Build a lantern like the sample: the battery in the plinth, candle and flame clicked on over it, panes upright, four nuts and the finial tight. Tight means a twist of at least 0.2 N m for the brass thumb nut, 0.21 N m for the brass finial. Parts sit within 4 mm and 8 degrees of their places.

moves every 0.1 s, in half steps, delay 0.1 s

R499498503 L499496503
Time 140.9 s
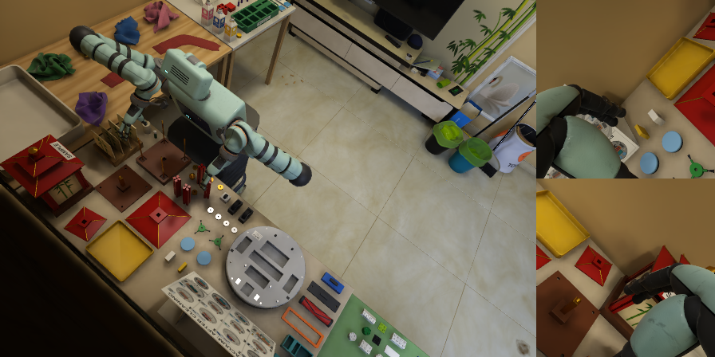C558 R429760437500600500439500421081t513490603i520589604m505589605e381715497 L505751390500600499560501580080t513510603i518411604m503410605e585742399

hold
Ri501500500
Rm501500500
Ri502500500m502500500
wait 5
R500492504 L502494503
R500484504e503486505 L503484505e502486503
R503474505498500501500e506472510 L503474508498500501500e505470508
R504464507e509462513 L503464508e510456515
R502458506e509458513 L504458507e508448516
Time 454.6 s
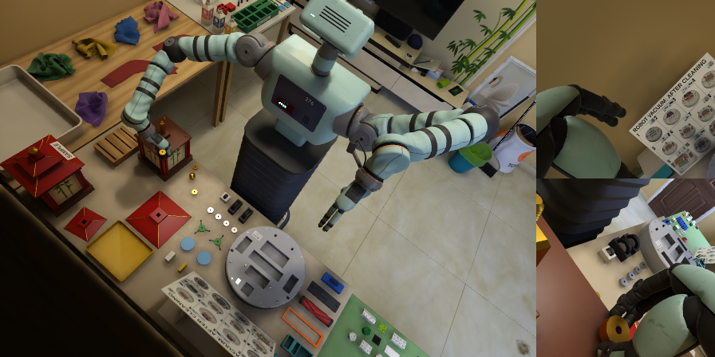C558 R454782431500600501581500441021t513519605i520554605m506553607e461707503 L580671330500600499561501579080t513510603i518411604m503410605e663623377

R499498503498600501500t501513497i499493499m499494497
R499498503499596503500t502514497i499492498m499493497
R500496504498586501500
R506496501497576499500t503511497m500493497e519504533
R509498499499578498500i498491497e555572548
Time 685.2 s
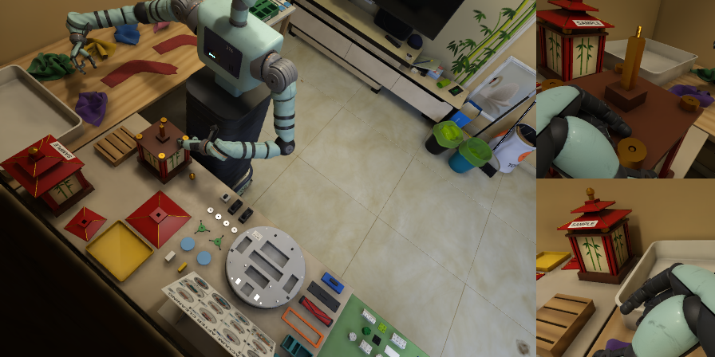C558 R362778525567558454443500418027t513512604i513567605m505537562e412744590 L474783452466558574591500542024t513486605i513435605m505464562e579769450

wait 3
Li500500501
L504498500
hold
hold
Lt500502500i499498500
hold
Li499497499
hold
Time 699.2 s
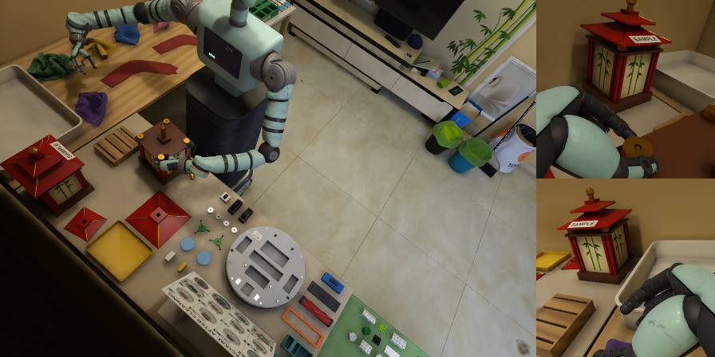C558 R362778525567558454443501418027t513512604i513567605m505537562e412744590 L453783425460559570587501549012t518478605i514444606m505464555e558762432

Lt497472489
Lt497472489m500499499
hold
Lt498474490
Lt498476491i502524490
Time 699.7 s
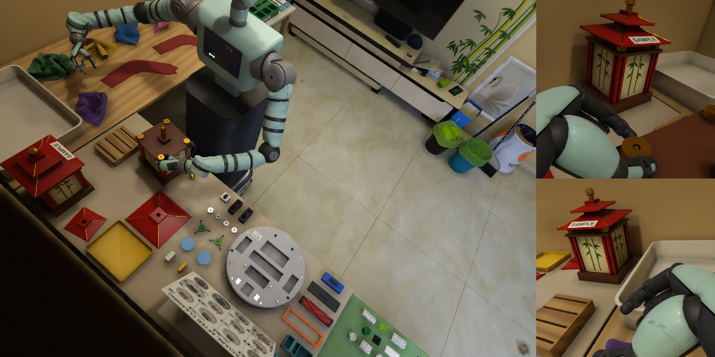C558 R362778525567558454443501418027t513512604i513567605m505537562e412744590 L453783425456559568584501554011t517477605i515444606m505462553e561763434

L503496498502520499500t498489497i500511497
L501494497503546498500t499500500i499500500e450472463
L501492494504542500500t500502500i498496500
Lt501503500i500496500
Lt500502500i500497500
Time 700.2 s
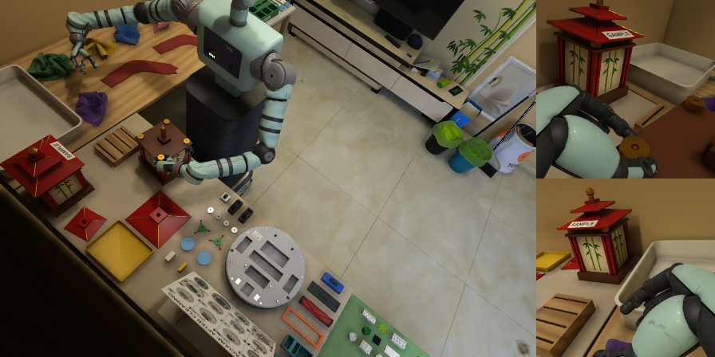C558 R362779525567558454443501418027t513512604i513567605m505537562e412744590 L453783425473558577594500533013t517479605i515444605m505462553e554759429

L503496501500502500500t500504500i500495501
Lt498507500i499493500m500501504
Lt497506500m500500505
Lt497504500i499497500m500500505
Lt497501500i499499500m500500505
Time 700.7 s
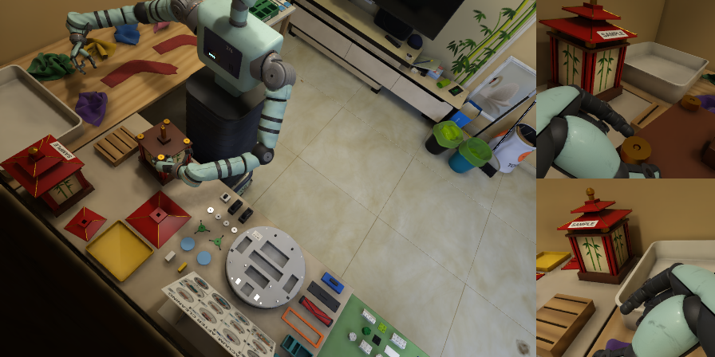C558 R362778525567558454443500418027t513512604i513567605m505537562e412744590 L453783425474558578595499532023t515486605i514436605m505463557e553758428

Lt498502500i499498500m500501504
Lm500501503
Lm500500502
hold
L505494497
L508484483
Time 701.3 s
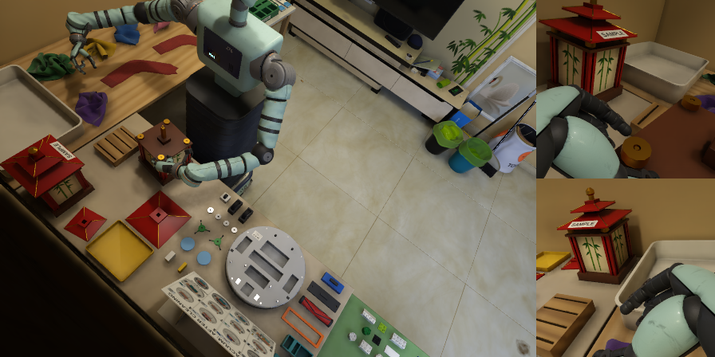C558 R362778525567558454443501418027t513512604i513567605m505537562e412744590 L454783424474558578595499532026t513488605i513434606m505463562e553758428

L513470475
L513456487
L518452510
L543466537
L563482557500498500500
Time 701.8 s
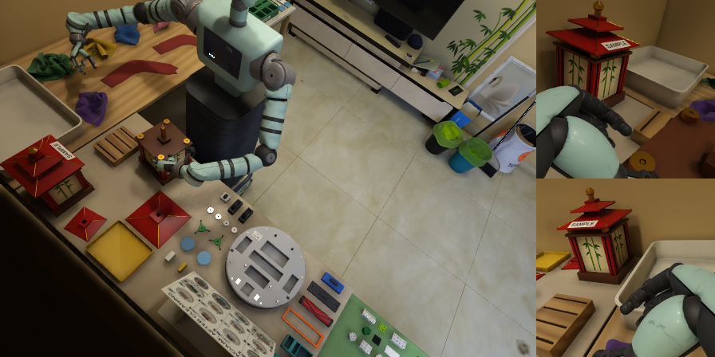C558 R362778525567558454443501418027t513512604i513567605m505537562e412744590 L457774423474558577595499532026t513488605i513434606m505463562e561756425

L574492567
L574500567
L562508556501500502500e563514538
L545518540e545514537
L530526528e528512529
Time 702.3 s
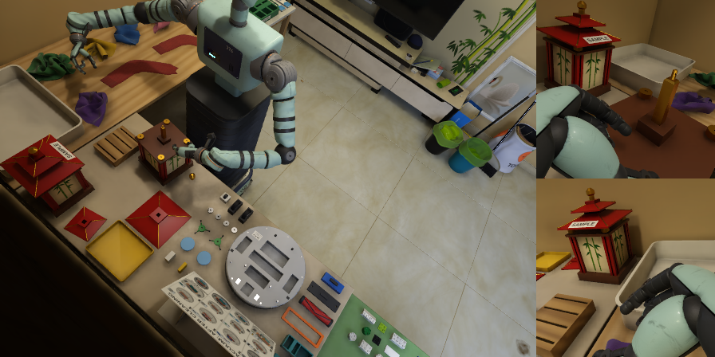C558 R362778525567558454443500418027t513512604i513567605m505537562e412744590 L474774438472558576594500534026t513488605i513434606m505463562e578758433

L518524517e517510523
L510512508
hold
hold
L498506508
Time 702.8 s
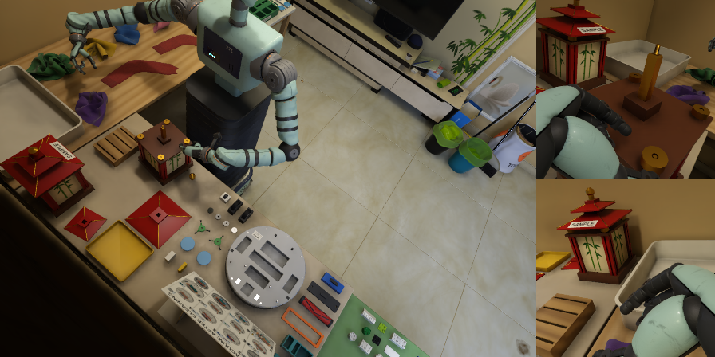C558 R362778525567558454443501418027t513512604i513567605m505537562e412744590 L478778443473558577594500534026t513488605i513434606m505463562e582760438

L496512517
L496512519
L496510519
L496510517497500499500
L499508513
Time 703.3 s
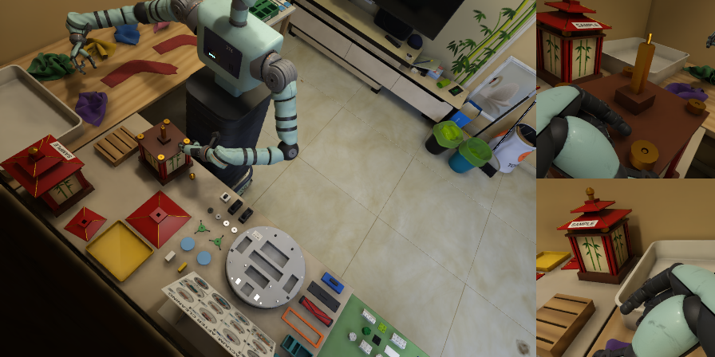C558 R362778525567558454443501418027t513512604i513567605m505537562e412744590 L476782446473558577594500534026t513488605i513434606m505463562e581762440

L500504507500500500500
hold
hold
Lt500496500i499503500
L502500503t500494500i499505500
hold
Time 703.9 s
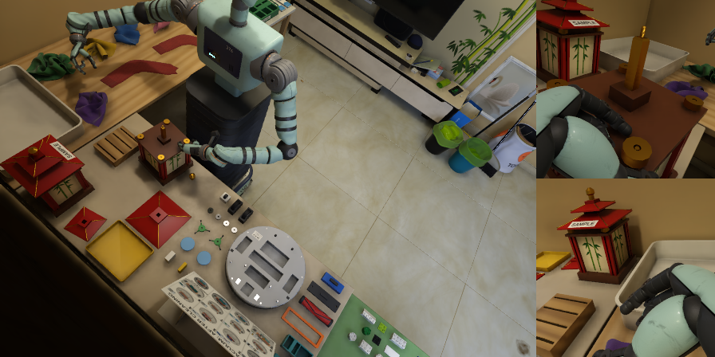C558 R362778525567558454443501418027t513512604i513567605m505537562e412744590 L476783448472558576594500534024t513486605i513434606m505463562e580763441

Lt500494500i500505500
Lt500495500i500506500
L503500501502502499500t499495500i499506500
L503500501502516499500t499495499i499507499
L500500500500530500500t500500499i499508499
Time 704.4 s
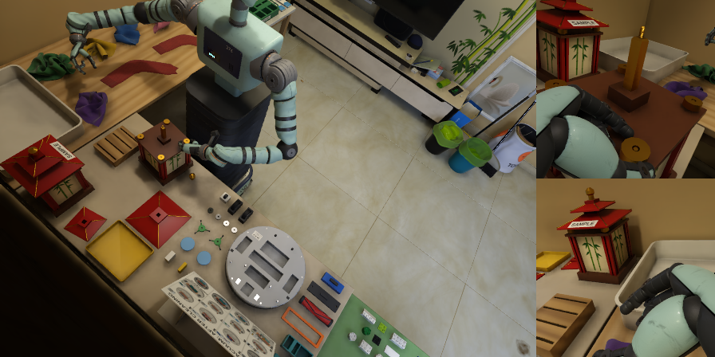C558 R362778525567558454443501418027t513512604i513567605m505537562e412744590 L475783448474558577595500532015t513479605i513439606m505463562e579763439

L499500498500534500500
L498500497500536500500i500505500
L499500498499536498500i500502500
L500498500499536498500t500490498i501509497m500500499
L498498501500536500500t501480495i502517494m500500497
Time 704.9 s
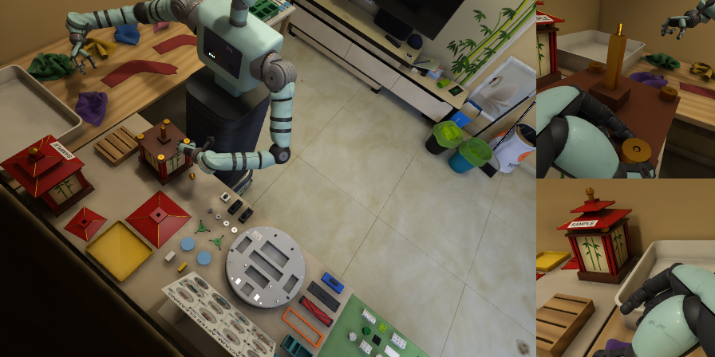C558 R362779525567558454443501418027t513512604i513567605m505537562e412744590 L475783448501558581600500499013t514480604i513445606m505463562e567758430

L498498501500534500500t502474491i504523490
L502498499500522500500t501475491m500500497
Lt501474490m500500497
hold
Lm500500497
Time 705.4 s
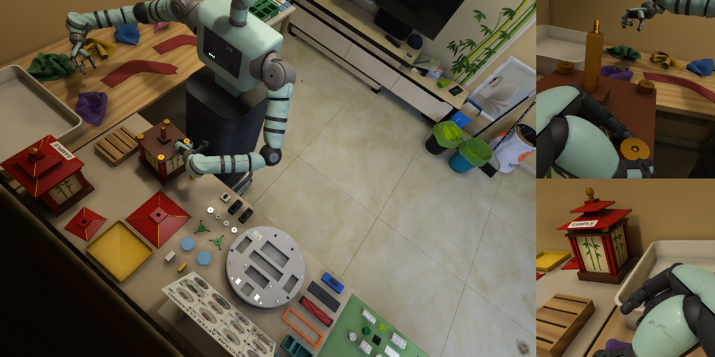C558 R362778525567558454443501418027t513512604i513567605m505537562e412744590 L475783449517558580598500480009t515478604i513448604m505463558e561756426

L502498496t500481493i503516494m500500498
Lt500494499i501506499m500500501
Lt500501500i500499500
Lt500501500i500499500
Lt500501500i500498500
Lt499502500i499498500
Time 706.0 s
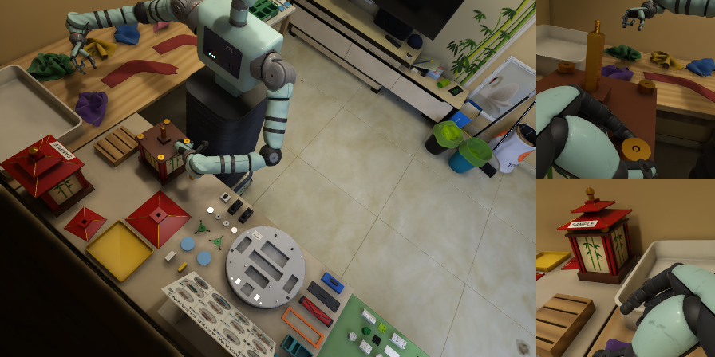C558 R362778525567558454443501418027t513512604i513567605m505537562e412744590 L475783449517558580598500479013t516480605i513446605m506463558e561756426

Lt499505500i499494500m500500501
Lt498506499i499490500m500500502
Lt498504500i499488501
Li499489501m500500503
Li500491500
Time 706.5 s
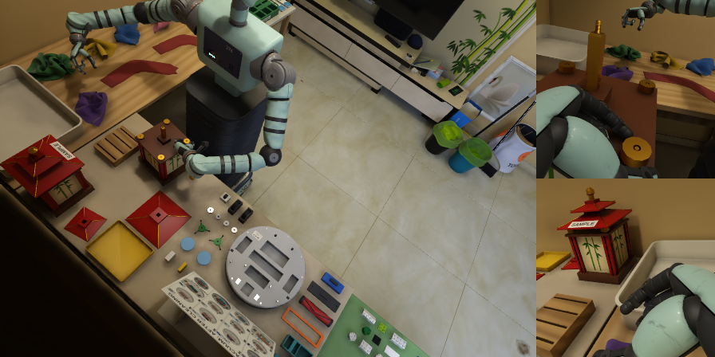C558 R362778525567558454443501418027t513512604i513567605m505537562e412744590 L475783448517558580598500479022t514486604i513439605m506463559e561756426

Lt499500500m500500502
Li499495500
hold
Li499499501
Li499500501
Li499501500
Lt500497500
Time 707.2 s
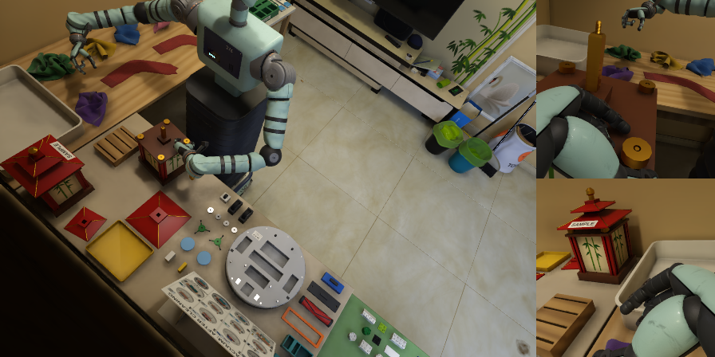C558 R362778525567558454443501418027t513512604i513567605m505537562e412744590 L475783448517558580598500479026t513486604i513431606m505463562e561756426

L504498502t500495500i500503500
Li500505500
Lt500496500
Lt500501500i500505500
Li500506500
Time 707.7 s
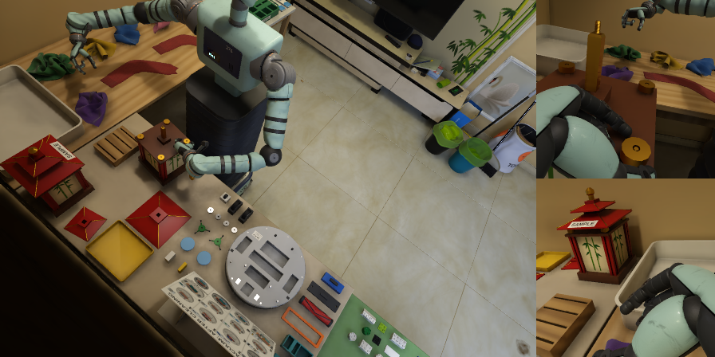C558 R362778525567558454443501418027t513512604i513567605m505537562e412744590 L475783448517558580598500479020t513482605i513436606m505463562e561756426

L503498501500502500500
L503498501500512500500i500506500
L500498500500522500500i500506500
L498496501500528500500i500506500
L498496501500528500500i500507500
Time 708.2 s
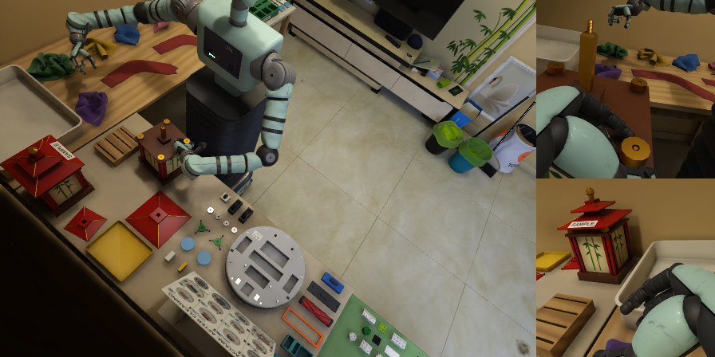C558 R362778525567558454443501418027t513512604i513567605m505537562e412744590 L475783448528558576594500465017t513484605i513444606m506463562e554754424

L498498501500528500500
L501498502498526501500t501490498i501510497m500500499
L504498502498516501500t502480495i503518492m500500497
Lt502475492i504525488
Lm500500497
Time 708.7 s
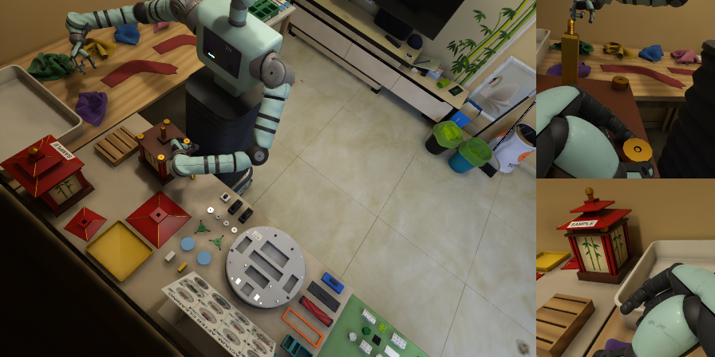C558 R362779525567558454443501418027t513512604i513567605m505537562e413744590 L475783449542558570586500449010t514478604i514448605m506463560e546751422

Lt502478493i504525489m500500497
L504498500
Lm500500497
L504498500i505524489
hold
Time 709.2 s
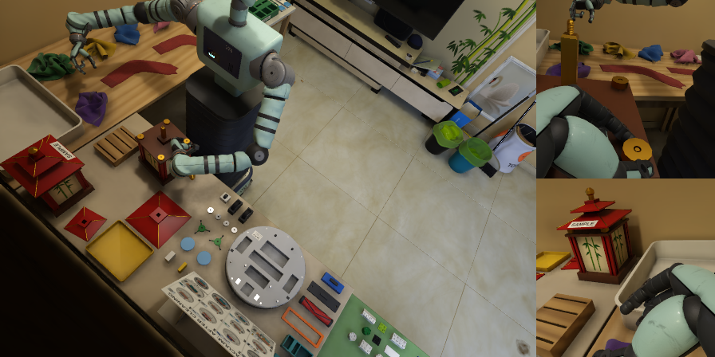C558 R362778525567558454443501418027t513512604i513567605m505537562e412744590 L475783449541558570586500449010t514478604i513448605m506463555e546751422

L503498501m500500498
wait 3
Lt501479493i504523490m500499499
Lt500489497i502512496
Lt500501500i499500500m500500501
Li499499500m500501501
Lt500501500i500499500
Lt500502500i500498500
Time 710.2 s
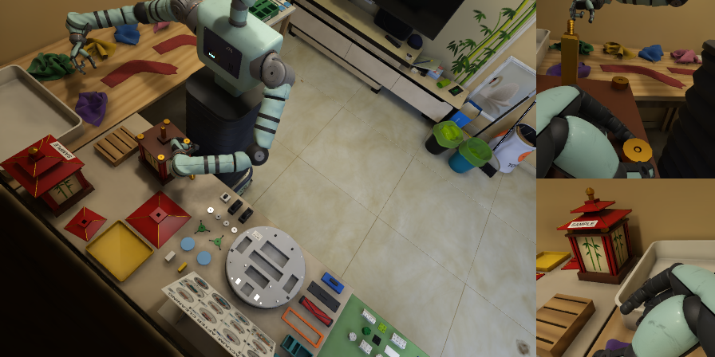C558 R362778525567558454443501418027t513512604i513567605m505537562e412744590 L475783449541558570586500449013t513480604i513445605m506463554e546751422

Lt500503500i500497500
Lt500508500i500489500m500501502
Lt500505500i500488499m500500505
Li500488499m500501506
Lm500500505
Li500500501m499500504
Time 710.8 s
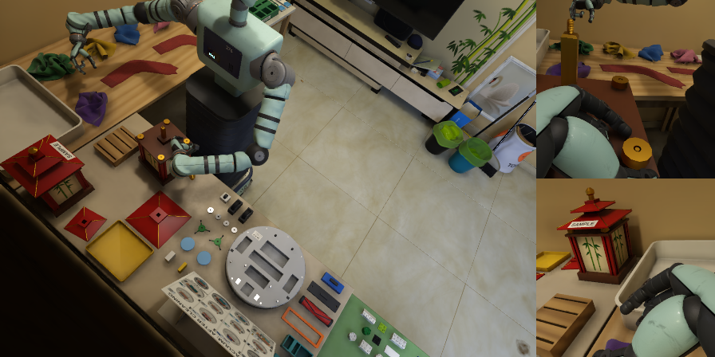C558 R362778525567558454443501418027t513512604i513567605m505537562e412744590 L475783449541558570586500449024t513486604i513434605m506464558e546751422

Li500504501
hold
Li500503500
Li500502500
hold
Li499501500
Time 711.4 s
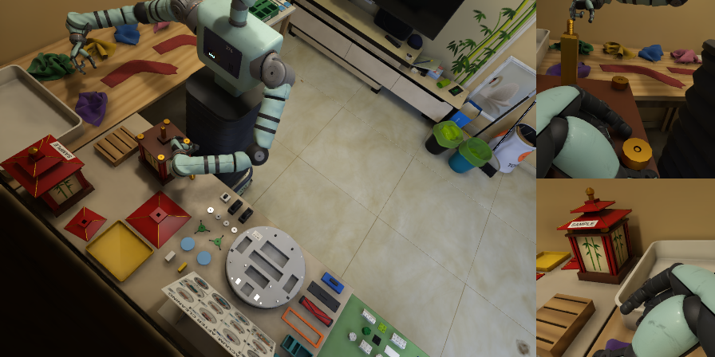C558 R362778525567558454443501418027t513512604i513567605m505537562e412744590 L475783449541558570586500449024t513486604i513436605m505464562e546751422

L504482495497496502500
L503456486492488503500
L497444466487478506500
L491448442482470509500
L485460421477462508500i500499500
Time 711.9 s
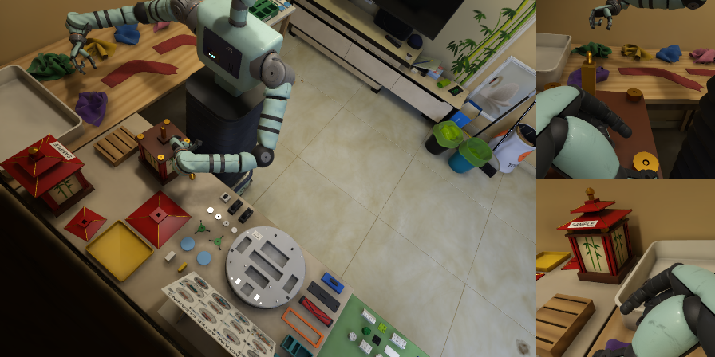C558 R362778525567558454443501418027t513512604i513567605m505537562e412744590 L474775443531565569592499460024t513486604i512436605m505464562e551748419

L480474409474456507500
L480490406470452505500
L481506410467450504500
L481518415465452501500e518506505
L483528421467452497500
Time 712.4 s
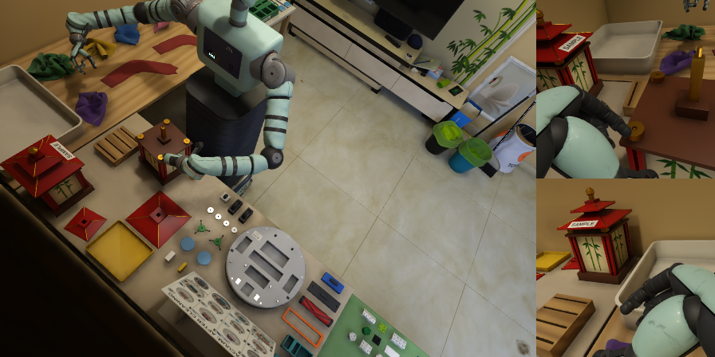C558 R362778525567558454443501418027t513512604i513567605m505537562e412744590 L466773415497585552600499508024t513486604i512435605m505464562e559744415

L483540425468450494500
L484548430466450491500
L482558435466452488500
L482568438470450486500
L483572440470452483500
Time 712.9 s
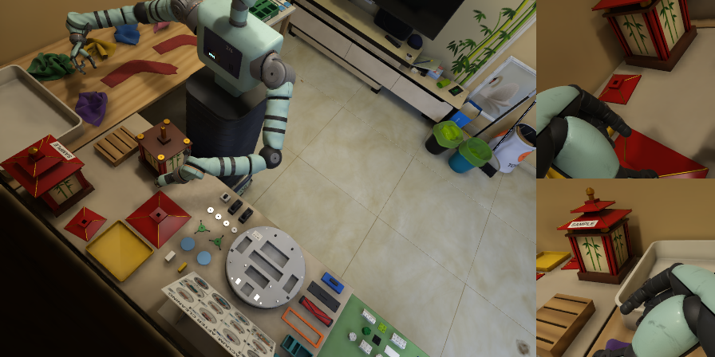C558 R362778525567558454443501418027t513512604i513567605m505537562e412744590 L460788394488597522585499552024t513486604i512435605m505464562e556748418

L485576443472456482500
L486572452478462483500
L490560462484470486500
L492546469488478489500
L495538477490484492500
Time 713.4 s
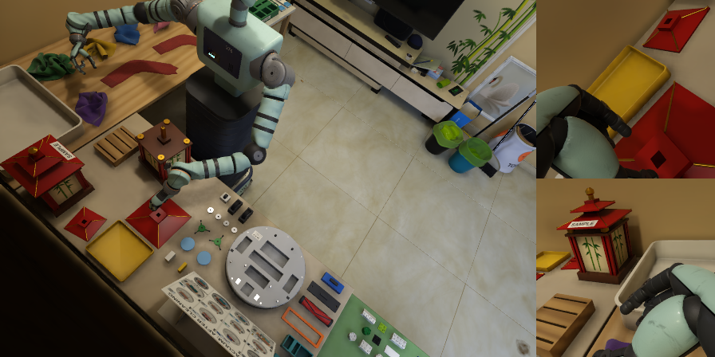C558 R362778525567558454443501418027t513512604i513567605m505537562e412744590 L457804381497600504566499575024t513486604i512435605m505464562e544751423

L498524485492490495500
L501510494
hold
hold
hold
hold
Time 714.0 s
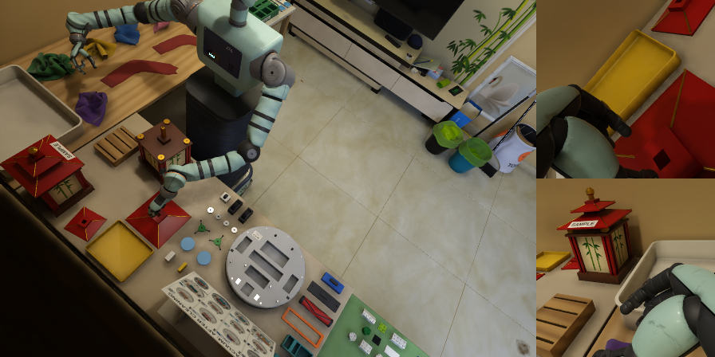C558 R362778525567558454443501418027t513512604i513567605m505537562e412744590 L456809378500600499561500579024t513486604i512435605m505464562e538752424

hold
L501498502
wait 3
Li500499500m500500501
Lt499506501i501492501m500499511
Lt499515501i501484500m499485531
Lt500521499i504481499m499465539
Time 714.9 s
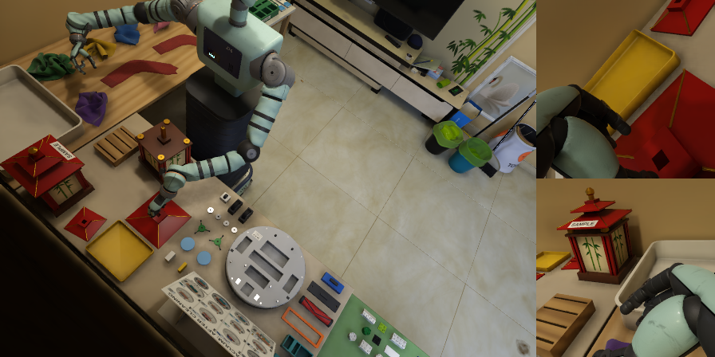C558 R362778525567558454443501418027t513512604i513567605m505537562e412744590 L455809379500600499561500579035t512493605i513426606m505462576e538752424

Lt500518498m499454529
Li504491498m500461512
Lt500505499i502496499m500478502
Lm500490500
hold
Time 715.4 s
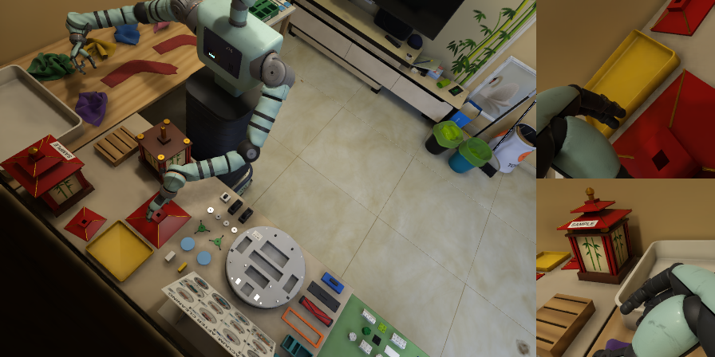C558 R362778525567558454443501418027t513512604i513567605m505537562e412744590 L455809379500600499561500579080t513511603i518411604m504412606e538752424

L502506499t500492501i500507501m500504499
L498524501m500504499
L498532501t500494501m500504500
L501532502501500502500t500496501i500502501
L501528502t500499500i500501500m500503500
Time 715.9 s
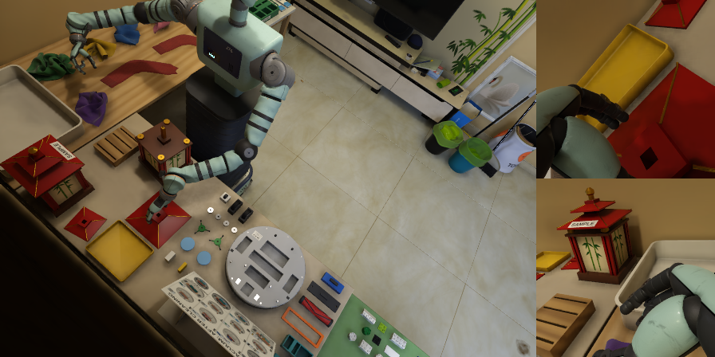C558 R362778525567558454443501418027t513512604i513567605m505537562e412744590 L455816379500600500561500579073t513503605i518418605m504416605e535752426

L501522502500500500500
L503514501t500501500
Lt500501500i500499500
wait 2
Lt501494500i500505500m500506500
Lt502486500i500512501m500512500
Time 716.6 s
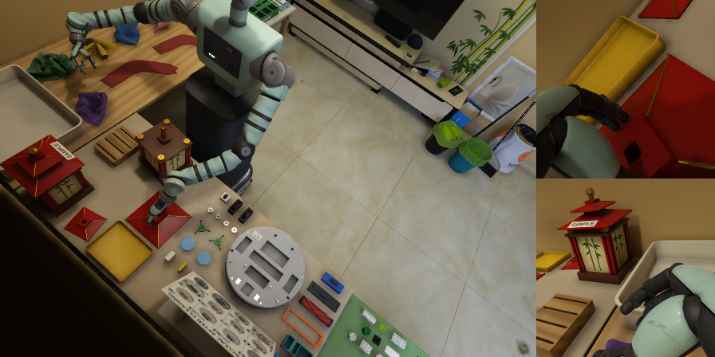C558 R362778525567558454443501418027t513512604i513567605m505537562e412744590 L455820379500600500561500579072t513503605i518418605m504418605e533752427

Lt502486500i500512501m500512500
Li500510500m500511500
Lt501492499i500506499
Lt501489499i500506499m500509500
Lt501487499i501508499m499510500
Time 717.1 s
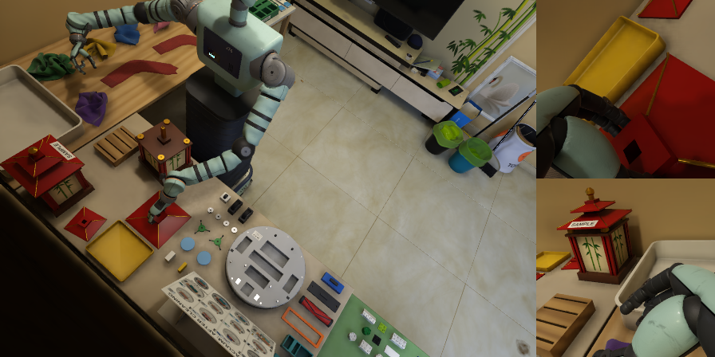C558 R362778525567558454443501418027t513512604i513567605m505537562e412744590 L455820379500600500561500579048t515492605i518431606m504431605e533752427

Li501510499m499511499
Li500512499m500513498
Li500514498m500513497
Li499514498m501512497
hold
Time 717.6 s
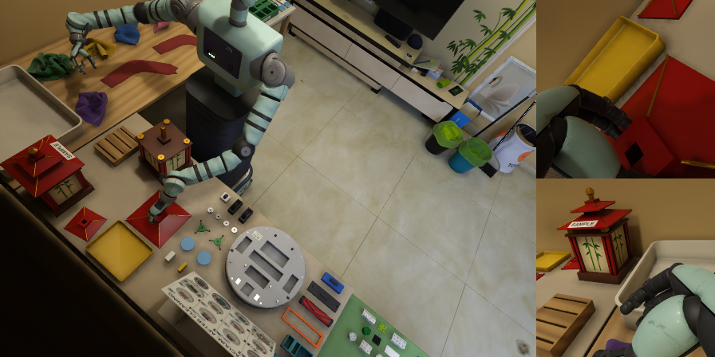C558 R362778525567558454443501418027t513512604i513567605m505537562e412744590 L455820379500600500561500579046t516494605i518435605m503435606e533752427

L503492501
L503470501500502500500
L503444501500506500500
L503418501500514500500
L503400501500522500500
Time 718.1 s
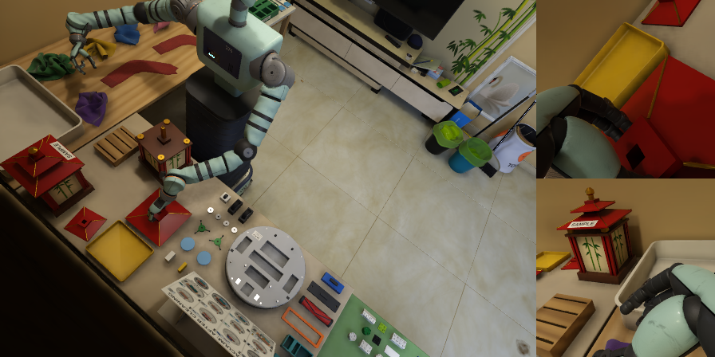C558 R362778525567558454443501418027t513512604i513567605m505537562e413744590 L455812379500600500564500577046t516496605i518436605m503437606e538751424

L502386499501532502500
L502378499503540501500
L500374500502544499500
L501374502500546500500
L502374506501548502500
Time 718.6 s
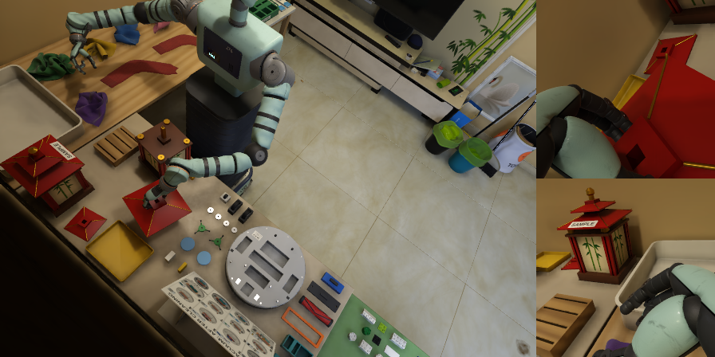C558 R362778525567558454443501418027t513512604i513567605m505537562e412744590 L455784379500600500584500555046t516496605i518436605m503437606e544743416

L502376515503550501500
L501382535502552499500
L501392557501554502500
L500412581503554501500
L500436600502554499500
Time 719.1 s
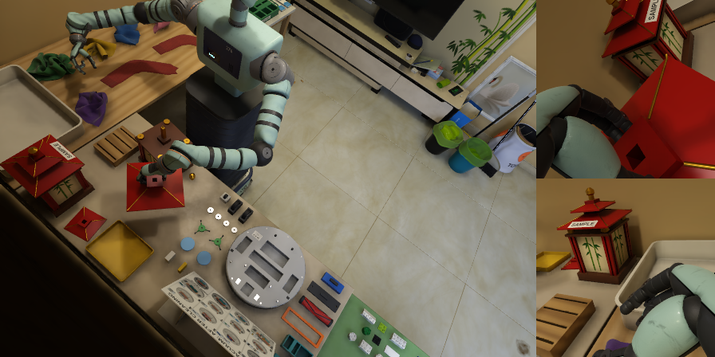C558 R362778525567558454443501418027t513512604i513567605m505537562e412744590 L455750389500600499600500505046t516496605i518436605m503437606e545727407

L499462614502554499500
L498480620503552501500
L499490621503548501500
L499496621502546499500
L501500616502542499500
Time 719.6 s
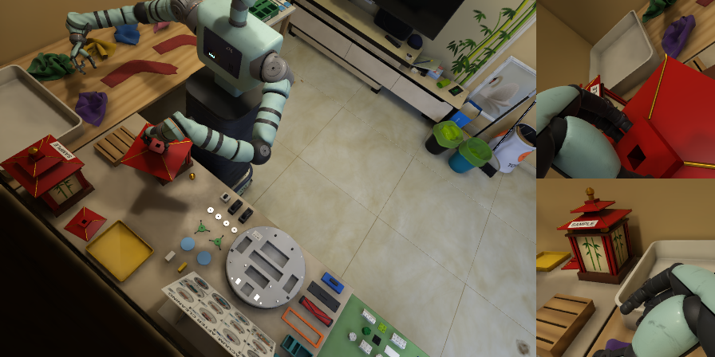C558 R362778525567558454443501418027t513512604i513567605m505537562e412744590 L454744421500600499591499458046t516496605i518436605m503437606e541727408

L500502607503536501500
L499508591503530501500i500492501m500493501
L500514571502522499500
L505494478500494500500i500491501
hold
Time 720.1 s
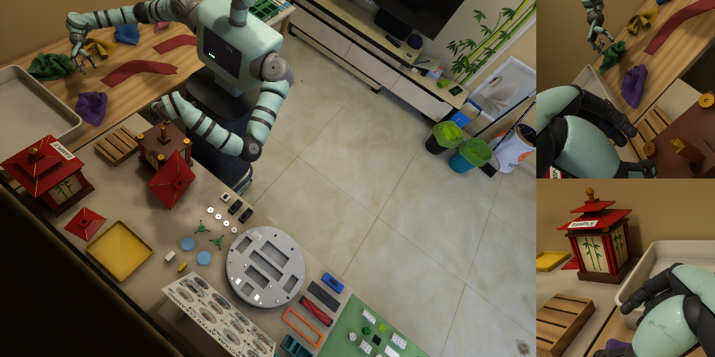C558 R362779525567558454443501418027t513512604i513567605m505537562e412744590 L453746443500600499577499436030t516479604i517436605m504436605e536728409

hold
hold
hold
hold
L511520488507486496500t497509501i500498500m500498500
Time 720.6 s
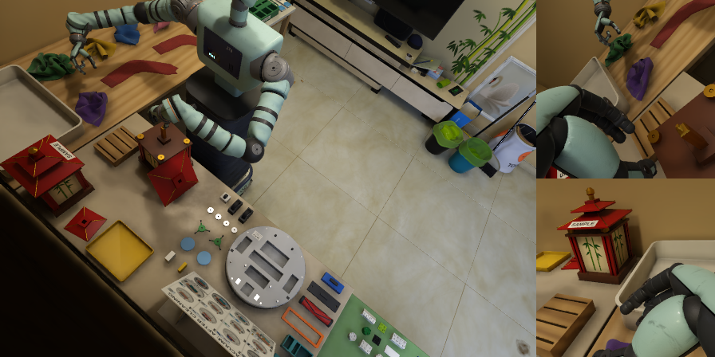C558 R362778525567558454443501418027t513512604i513567605m505537562e412744590 L453745438500600499580499440031t516479604i517435605m504435605e537727409

L525542472515472490500t497515501i500493500m500493500
L533556462523462488500t497519500i500488500m500487500e548538508
L534560460530456488500t499517500i500486500m500486500e551544513
L532560458533452488500e555542515
L532558461534450490500
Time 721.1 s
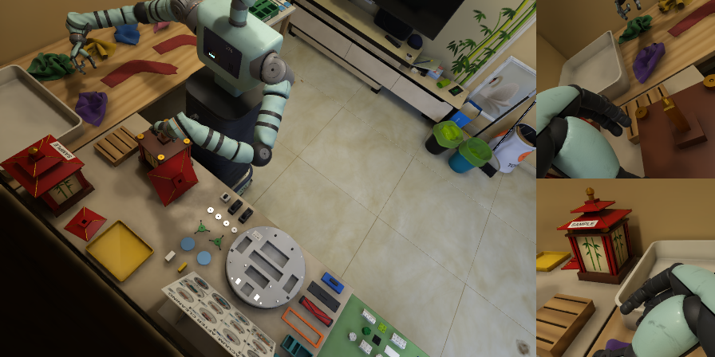C558 R362778525567558454443501418027t513512604i513567605m505537562e412744590 L460758430507598521595500468066t513500605i518421606m504421605e550737411

L531554463535450495500
L531554466534452497500
L531554466534452502500
L533554467534450505500
L534554468533450507500
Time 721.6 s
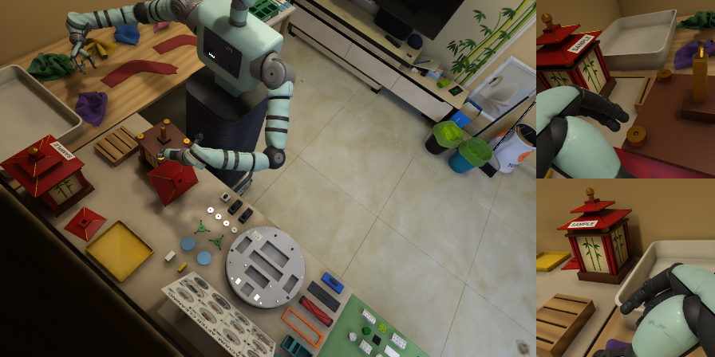C558 R362778525567558454443501418027t513512604i513567605m505537562e412744590 L467774421491584553599500516072t513503605i518418605m504419605e566748419

L534554468534450512500
L536558467531450516500e545554566
L536562467530452517500
L534560468526456519500
L531556471521462518500
